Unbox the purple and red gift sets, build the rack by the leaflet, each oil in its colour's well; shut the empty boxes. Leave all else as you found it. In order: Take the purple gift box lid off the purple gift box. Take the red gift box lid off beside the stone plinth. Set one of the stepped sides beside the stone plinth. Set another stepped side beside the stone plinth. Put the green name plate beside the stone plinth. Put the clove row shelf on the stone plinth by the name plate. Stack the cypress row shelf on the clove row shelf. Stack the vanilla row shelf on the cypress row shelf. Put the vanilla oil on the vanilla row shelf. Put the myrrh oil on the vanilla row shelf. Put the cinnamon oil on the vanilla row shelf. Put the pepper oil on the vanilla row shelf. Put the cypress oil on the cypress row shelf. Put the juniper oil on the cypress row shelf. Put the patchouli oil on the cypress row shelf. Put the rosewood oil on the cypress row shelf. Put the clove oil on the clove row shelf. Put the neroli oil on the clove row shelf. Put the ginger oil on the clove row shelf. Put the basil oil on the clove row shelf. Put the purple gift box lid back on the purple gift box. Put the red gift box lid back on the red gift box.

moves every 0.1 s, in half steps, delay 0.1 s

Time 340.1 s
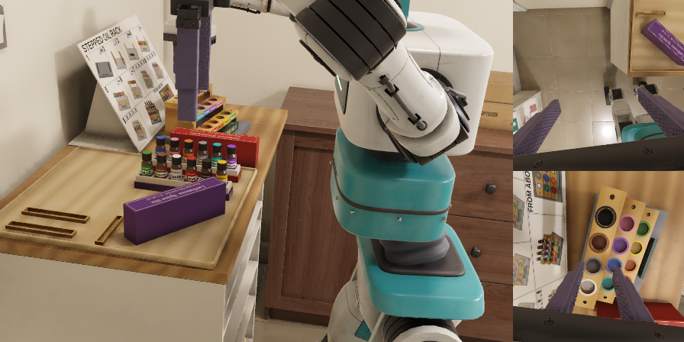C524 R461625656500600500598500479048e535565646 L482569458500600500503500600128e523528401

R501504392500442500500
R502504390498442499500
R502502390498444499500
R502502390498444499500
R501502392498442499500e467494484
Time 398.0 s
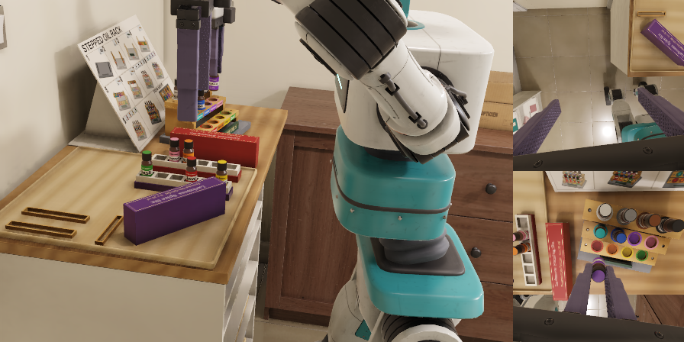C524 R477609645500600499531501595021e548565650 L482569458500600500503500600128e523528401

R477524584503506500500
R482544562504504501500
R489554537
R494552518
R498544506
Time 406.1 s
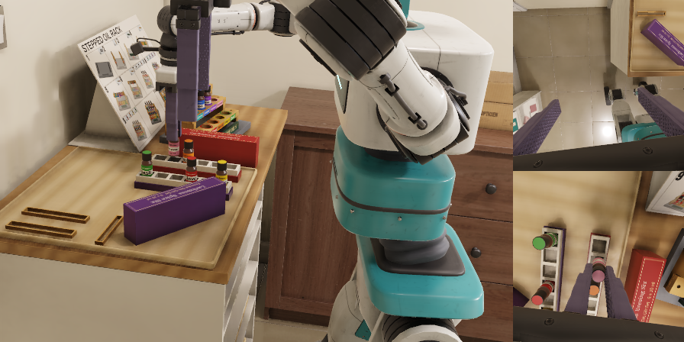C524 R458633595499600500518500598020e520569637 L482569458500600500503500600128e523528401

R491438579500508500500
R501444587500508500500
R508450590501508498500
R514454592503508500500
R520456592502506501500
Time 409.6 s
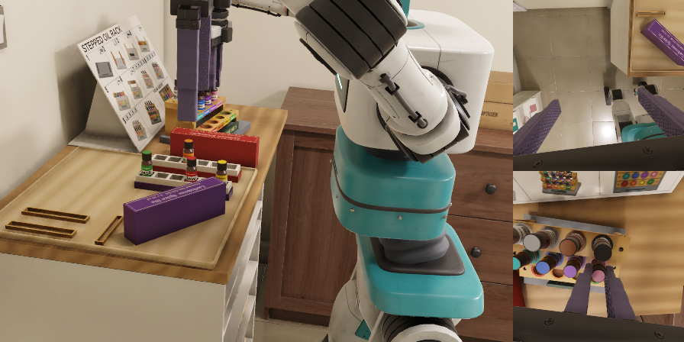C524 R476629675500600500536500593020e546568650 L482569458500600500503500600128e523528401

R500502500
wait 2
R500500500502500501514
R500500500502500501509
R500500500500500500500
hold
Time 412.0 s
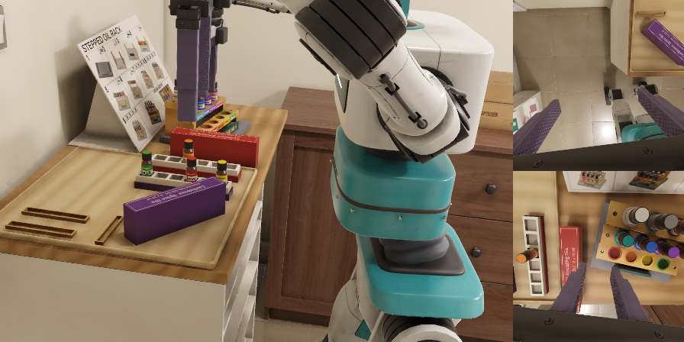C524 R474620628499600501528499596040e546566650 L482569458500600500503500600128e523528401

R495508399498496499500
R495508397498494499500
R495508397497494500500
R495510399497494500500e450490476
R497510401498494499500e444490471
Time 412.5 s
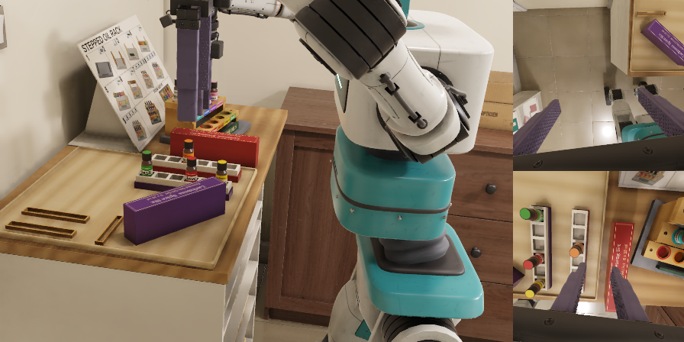C524 R473622600499600500523500597040e534566645 L482569458500600500503500600128e523528401

R495506399
R495508399500496500500
R496510405499494502500
R497512414497494500500
R497516439
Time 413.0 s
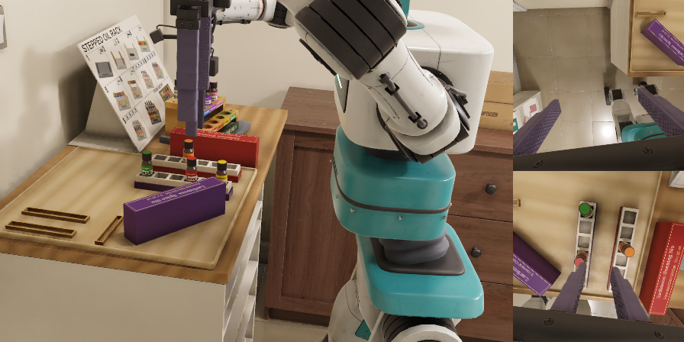C524 R472624573500600501518499598040e517564635 L482569458500600500503500600128e523528401

R497516465
R500510484
hold
R500502500
hold
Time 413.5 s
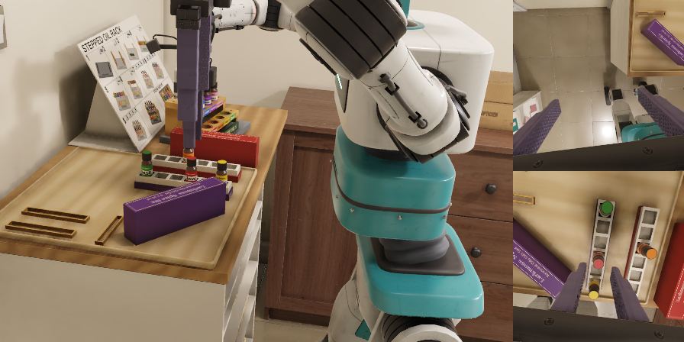C524 R472627566500600500518500598040e512565630 L482569458500600500503500600128e523528401

R500502500
R500514500500498500500
R499532502
R499548502
R497554500
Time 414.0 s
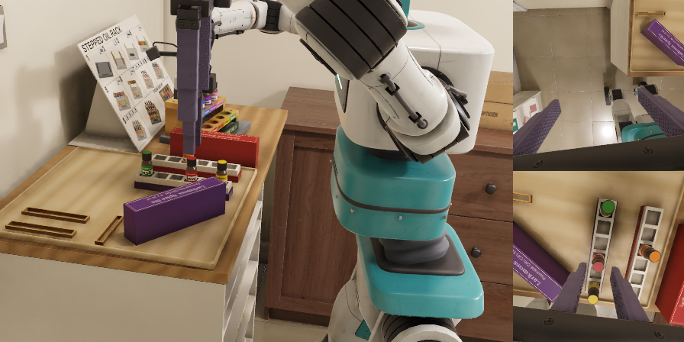C524 R472632566500600500517500599040e512567630 L482569458500600500503500600128e523528401

R500546500e500514500
R501532498e500506500
R500514500
hold
R500500500500500500468
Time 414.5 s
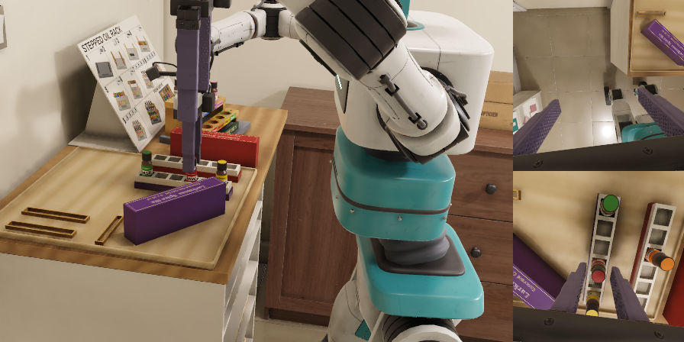C524 R472641566500600500517500599040e512571630 L482569458500600500503500600128e523528401

hold
hold
hold
hold
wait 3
R500482503
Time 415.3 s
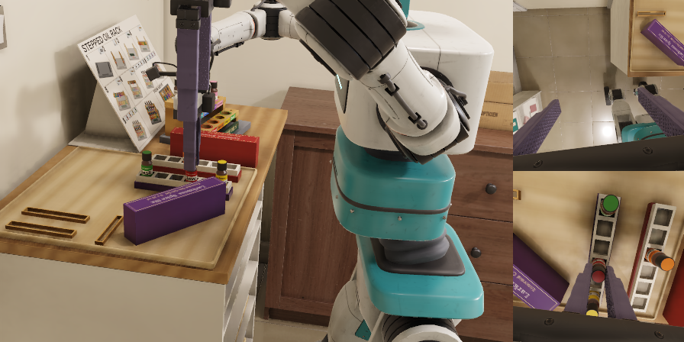C524 R472641566500600500517500599021e512571630 L482569458500600500503500600128e523528401

R503464510
R513454533500502500500
R525454563500504500500
R529460583500506500500
R530468595500508500500
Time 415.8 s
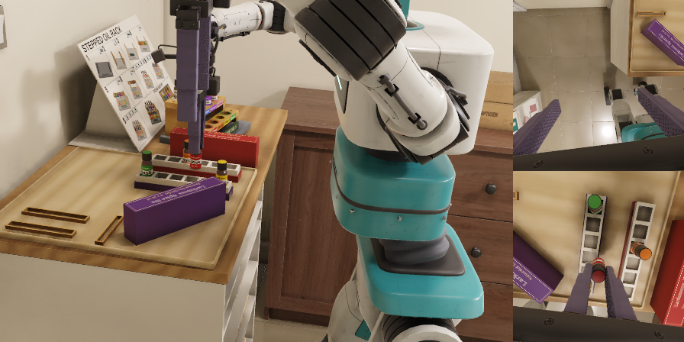C524 R474632574499600500518500598021e518567635 L482569457500600500503500600128e523528401

R525472598501508498500
R519474602501508498500
R511476603501508498500
R507480605501508498500
R501488605503508500500
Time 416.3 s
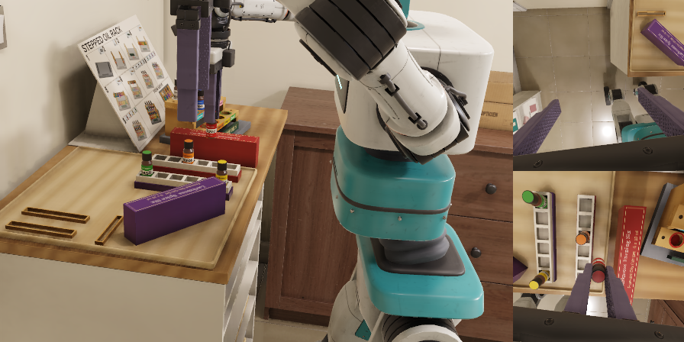C524 R480624601500600499526501597021e539567647 L482569458500600500503500600128e523528401

R494498605503508500500
R487508604503508500500
R484516602502506501500
R481524592502506501500e512500501
R480528578502506501500e501498498
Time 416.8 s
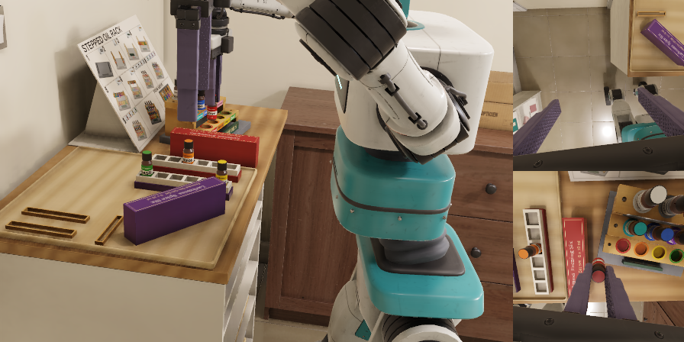C524 R478625630500600500532500595021e549568650 L482569458500600500503500600128e523528401

R483532550
R489530524502502501500
R497518508
R499506502
hold
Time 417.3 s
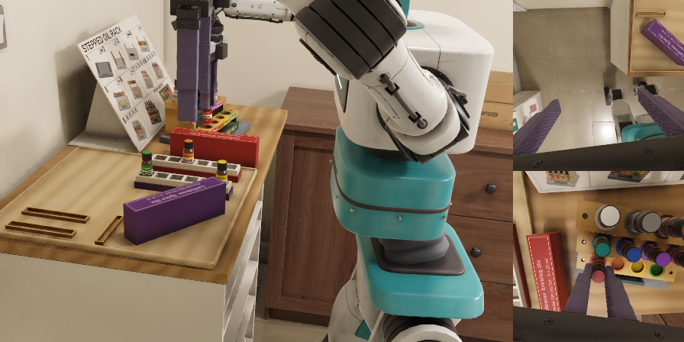C524 R474632642500600500535500594021e549568650 L482569458500600500503500600128e523528401

hold
R500502497
R500506497
R498510499
R498510499
R500510500
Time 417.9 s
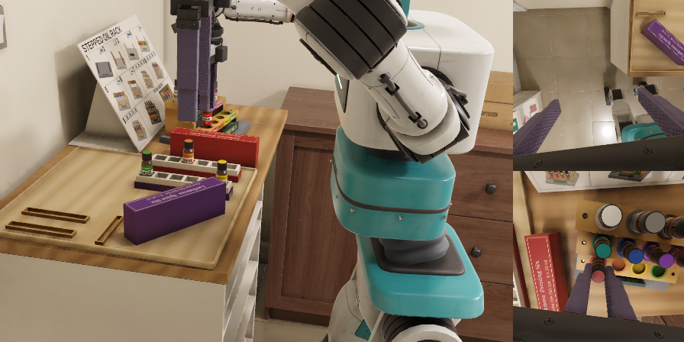C524 R474633642500600500535500594021e549569650 L482569458500600500503500600128e523528401

R500510500
R500510500
R500510500
R500510500
R500510500
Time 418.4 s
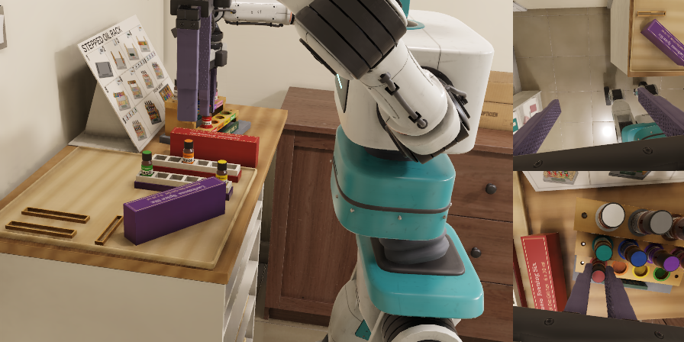C524 R474636642500600500535500594021e549569650 L482569458500600500503500600128e523528401

R500506500
R500502500
hold
hold
R500500500500500500515
R500500500500500500508
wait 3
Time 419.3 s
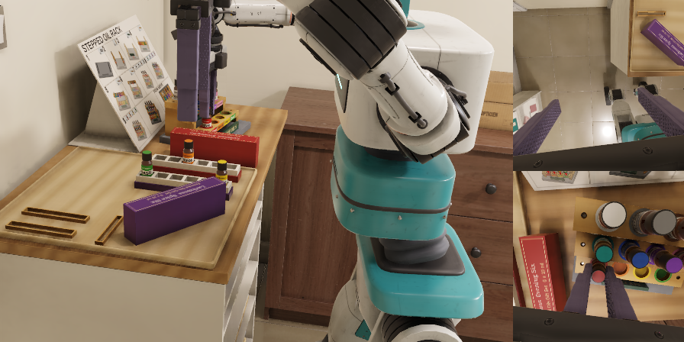C524 R474637642500600500535500594029e549570650 L482569458500600500503500600128e523528401

hold
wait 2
R500484500
R500466497500500500511
R497452478500498500500
R495448455500494500500
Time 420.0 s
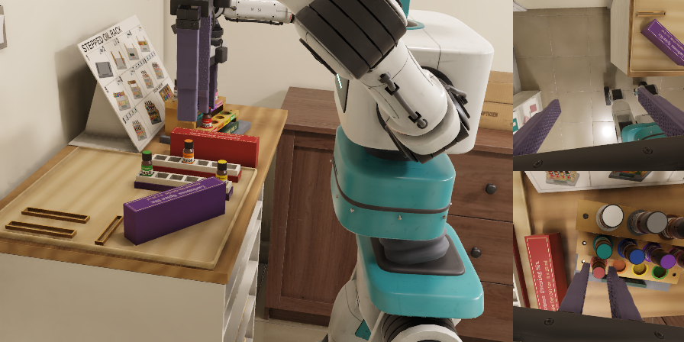C524 R474632641500600500535500594029e549569650 L482569458500600500503500600128e523528401

R489462430500492500500
R488484412500492497500
R487494403498490499500e455492485
R485496402500488500500e454492484
R485496402500490500500e449494481
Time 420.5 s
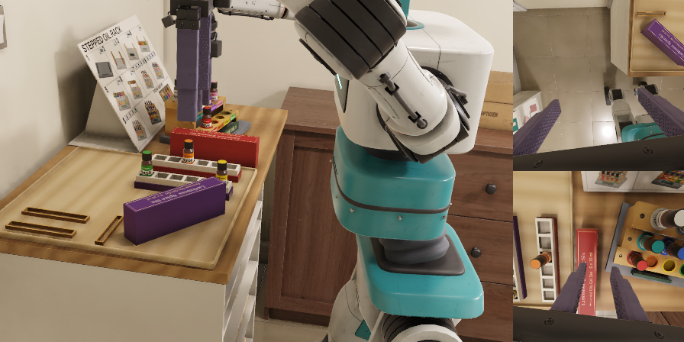C524 R471625619500600500527500596040e541567648 L482569458500600500503500600128e523528401

R487498403498490499500e450492479
R488500409497490500500
R489502417499490502500
R491510440
R496514463498496499500
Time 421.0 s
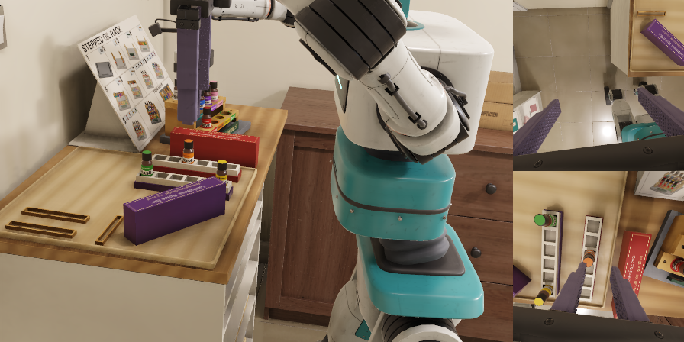C524 R468625594499600501518500598040e527565642 L482569458500600500503500600128e523528401

R500510484
hold
R500500500
hold
R499502502
R497516500
R498532499500500503500
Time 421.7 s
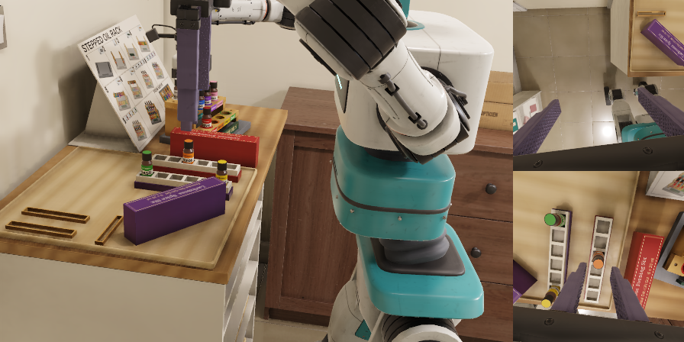C524 R467627591500600500517500599040e524566640 L482569458500600500503500600128e523528401

R498546499
R500552500
R500544500
R500532500
R500516500
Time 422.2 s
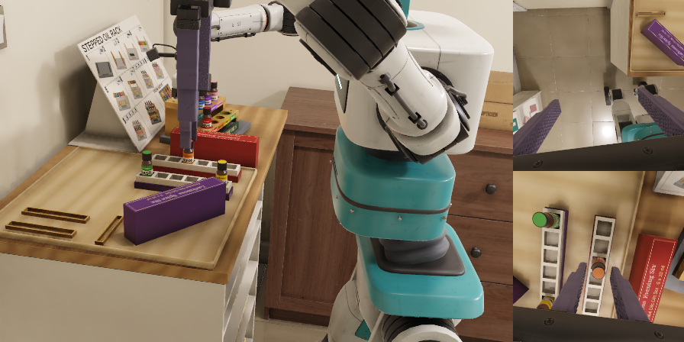C524 R467639591499600500517500599040e525570640 L482569458500600500503500600128e523528401

hold
R500500500
R500500500500500500469
hold
hold
hold
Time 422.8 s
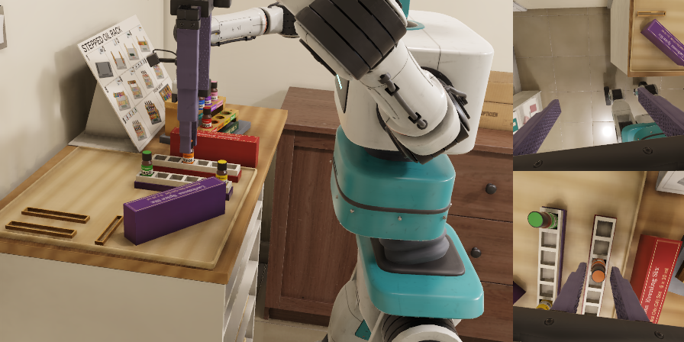C524 R467641591499600500517500599038e525571640 L482569458500600500503500600128e523528401

hold
hold
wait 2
R499484502
R501466506
R504448521500502500500
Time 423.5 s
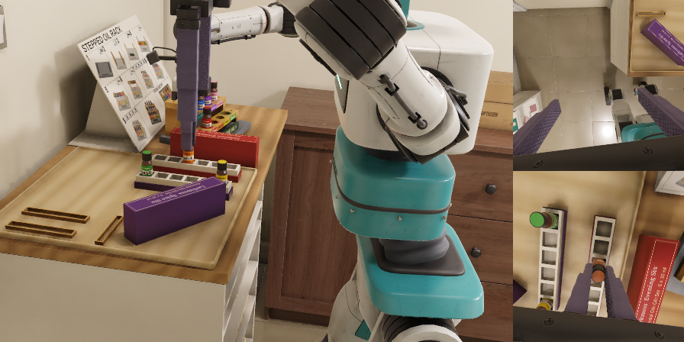C524 R467638591499600500517500599020e525570640 L482569458500600500503500600128e523528401

R508436542500504500500
R510436561498506499500
R515444575501508498500
R516456586501508498500
R517466589500508500500
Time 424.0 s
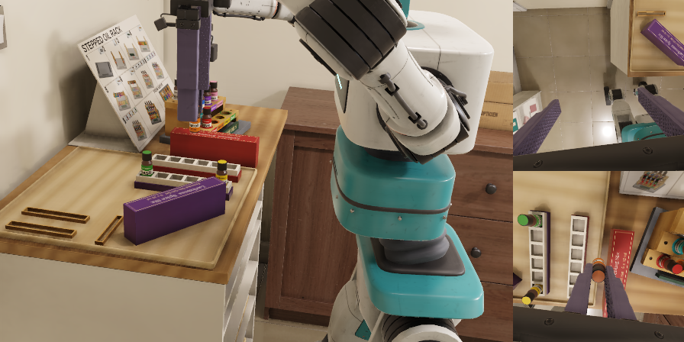C524 R470623607499600500522500598020e533566645 L482569458500600500503500600128e523528401

R517472592500508500500e548492517
R517474595503508500500
R517478595503508500500
R517486595502508501500
R518500593500508500500
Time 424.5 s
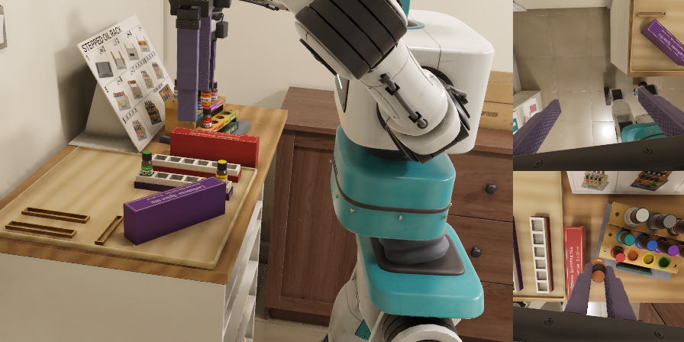C524 R474616632499600500529501596020e545565649 L482569458500600500503500600128e523528401

R517516589501508498500
R511532567503508500500
R507544543
R504548524
R503548510
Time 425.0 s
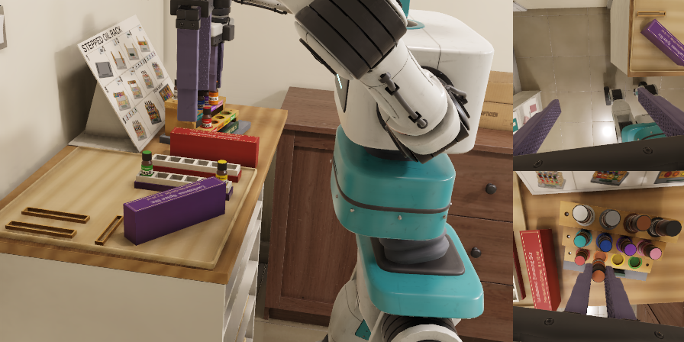C524 R478623651499600500535500594020e552567651 L482569458500600500503500600128e523528401

R500542503
R500532500
R500518500
hold
hold
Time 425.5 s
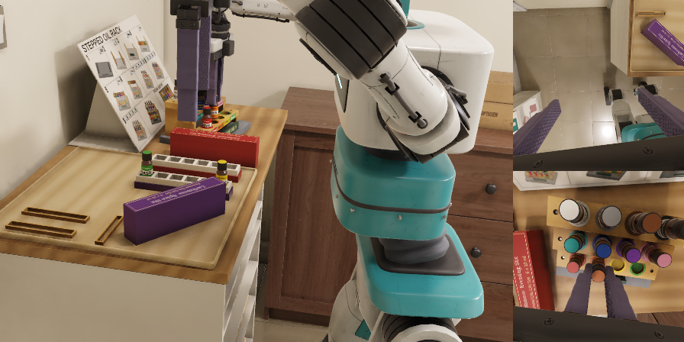C524 R478632652499600501535500594020e553569651 L482569458500600500503500600128e523528401

hold
R500502500500502500500
R501506498
R503510500
R501510498
R500510500
R500510500
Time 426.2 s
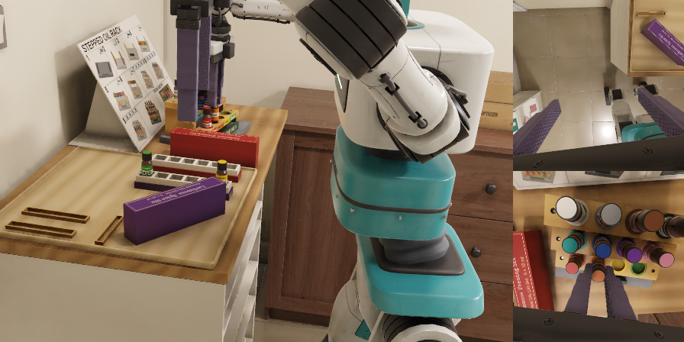C524 R478633652499600501536500593020e554569651 L482569458500600500503500600128e523528401

R500510500
R500510500
R500512500
R500510500
R500508500
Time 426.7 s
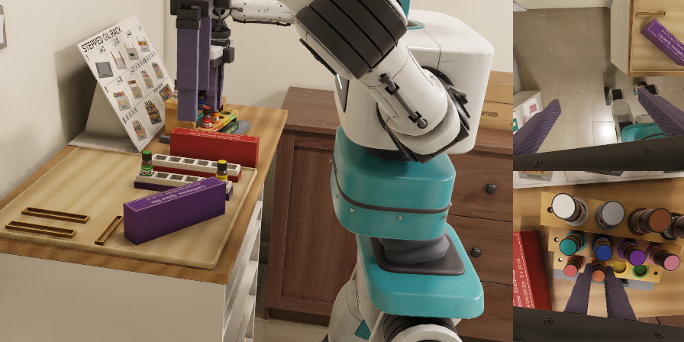C524 R478636652499600501536500593020e554569651 L482569458500600500503500600128e523528401

hold
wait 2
R500502500500500500515
R500500500500500500509
hold
hold
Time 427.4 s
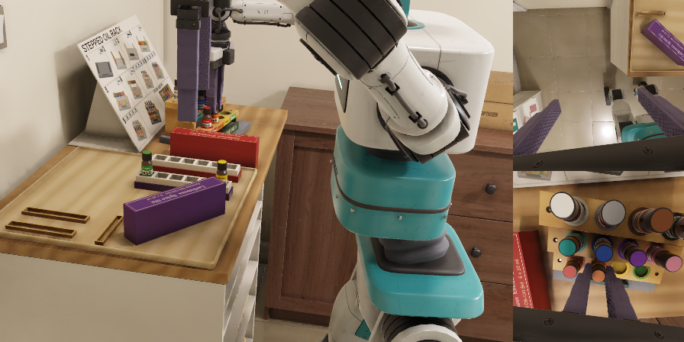C524 R478637652499600501536500593033e554570651 L482569458500600500503500600128e523528401

hold
hold
hold
hold
R500482500
R501464496500500500511
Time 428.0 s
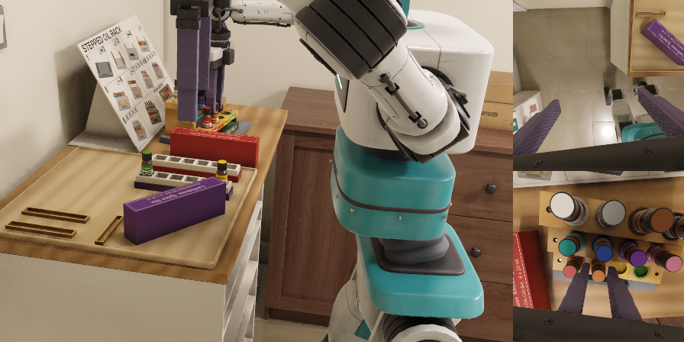C524 R478637652499600501536500593029e554570651 L482569458500600500503500600128e523528401

R503452474500498500500
R505450448
R508466422498496499500
R511486405498494499500
R512496397498492499500
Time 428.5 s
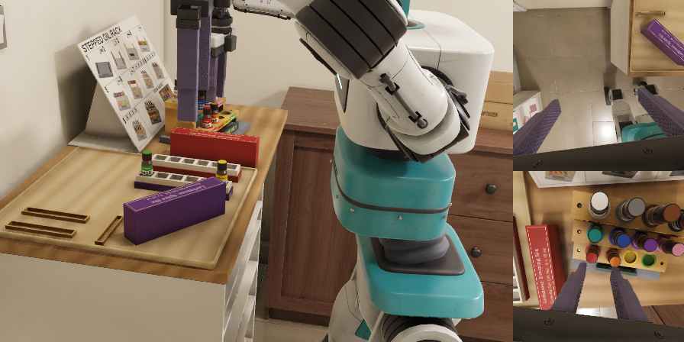C524 R479626641499600500534500594040e554568651 L482569458500600500503500600128e523528401

R512500397498492499500e480492497 Le499500502
R510500396498494499500
R510498396498494499500
R512500397498494499500
R512498397498494499500
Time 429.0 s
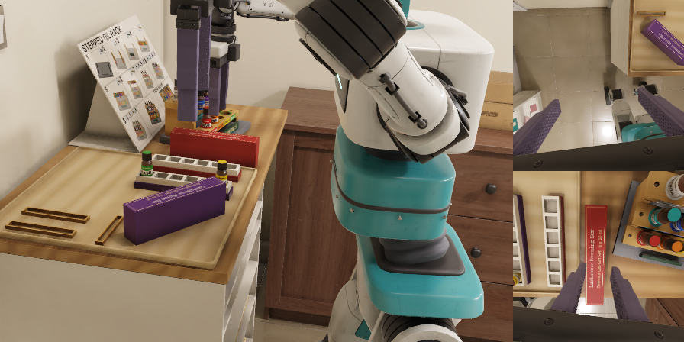C524 R482625613499600501528500596040e547567650 L482569458500600500503500600128e523528401

R510498396498494499500
R510498396498494499500e439490477
R512498397498492499500e435488472
R511498399498492499500e428486462
R510500403498494499500
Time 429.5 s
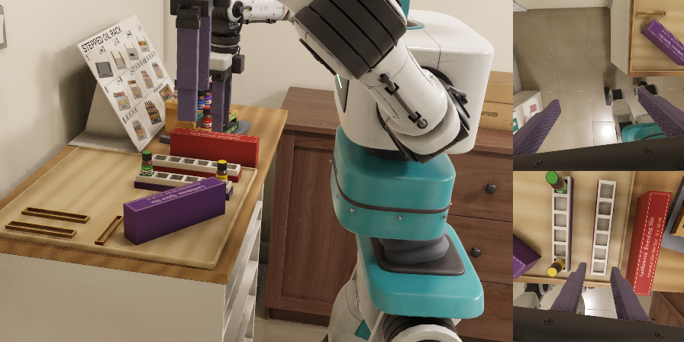C524 R486625584500600501522499598040e531565644 L482569458500600500503500600128e523528401

R509502411499494502500
R508510435
R504514462498498499500
R501510483
hold
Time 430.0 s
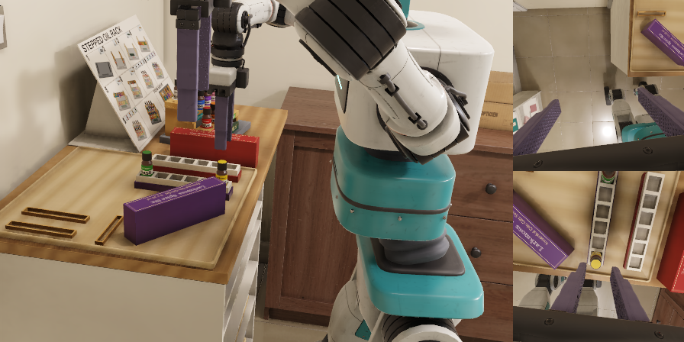C524 R488627564500600501517499598040e516564633 L482569458500600500503500600128e523528401

hold
hold
R502516501499498502500
R502534501
R500548500
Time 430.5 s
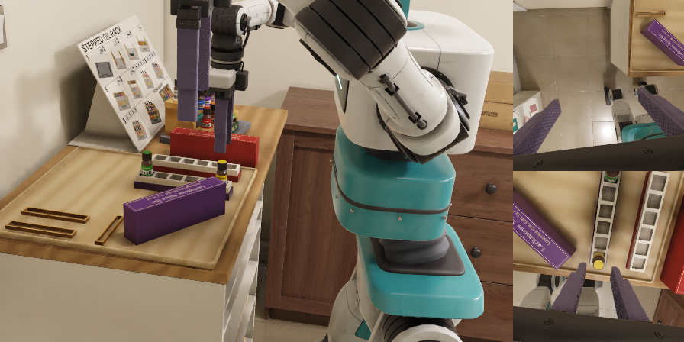C524 R488628563500600500517500599040e516565633 L482569458500600500503500600128e523528401

R499554502
R499546502
R500532500
R500516500
hold
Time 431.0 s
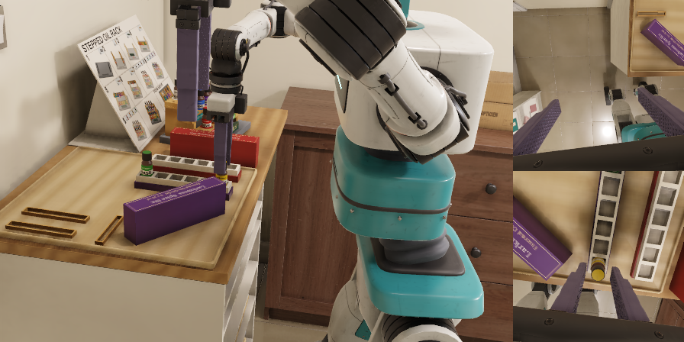C524 R488640563500600500516500599040e516570634 L482569458500600500503500600128e523528401

hold
R500500500500500500468
hold
hold
hold
hold
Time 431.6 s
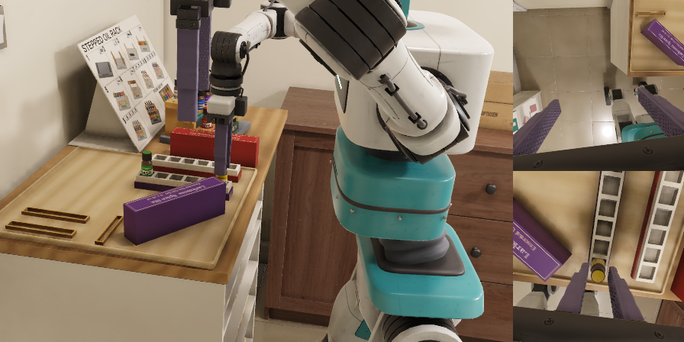C524 R488641563500600500517500599023e516571634 L482569458500600500503500600128e523528401

hold
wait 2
R502482501
R501462508
R503450532
R507448562500502500500
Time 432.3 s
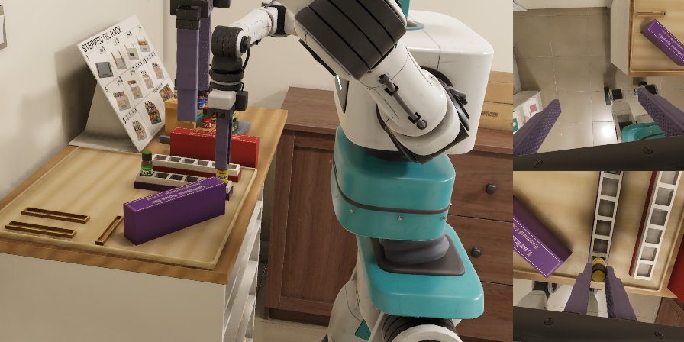C524 R488637564499600500517500599021e517569634 L482569458500600500503500600128e523528401

R509456586500504500500e577484550
R509468599500504500500e589490549
R509472601501504498500e586494539
R508472603501504498500
R507472602501504498500
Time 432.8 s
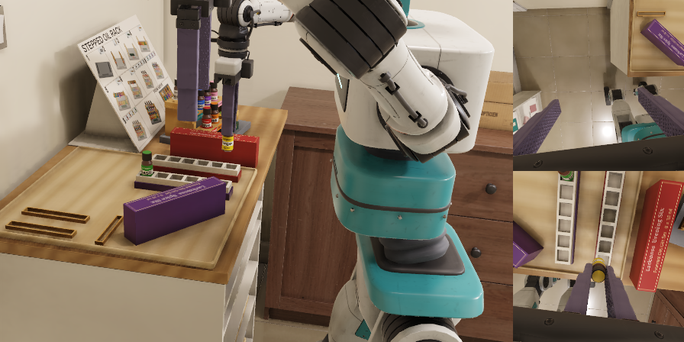C524 R491626587499600499519501598021e537566647 L482569458500600500503500600128e523528401

R505474603503504500500
R504480605503504500500
R503484606503506500500
R500486607502506501500
R497486604500506500500
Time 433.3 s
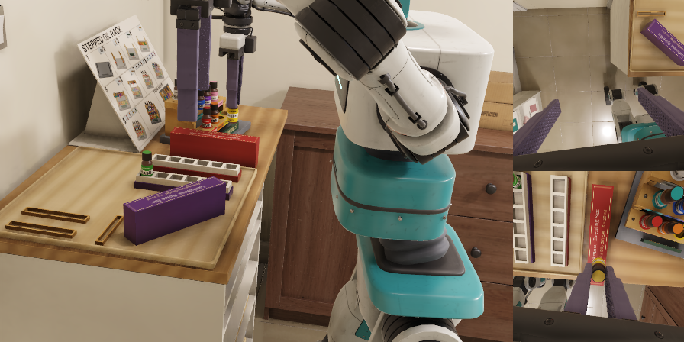C524 R492620616500600499524501597021e557567652 L482569458500600500503500600128e523528401

R493484603501506498500
R489482605503506500500
R483482603503508500500
R477488601503508500500
R468516587504508501500
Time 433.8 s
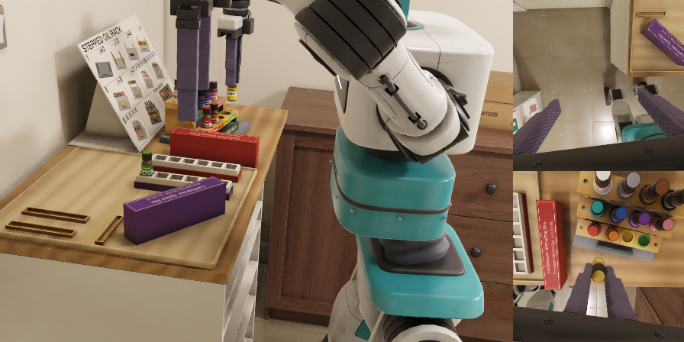C524 R489615645500600499530501595021e561568652 L482569458500600500503500600128e523528401

R466546570504508501500
R471562543
R481564521502504501500
R489552507
R496538502
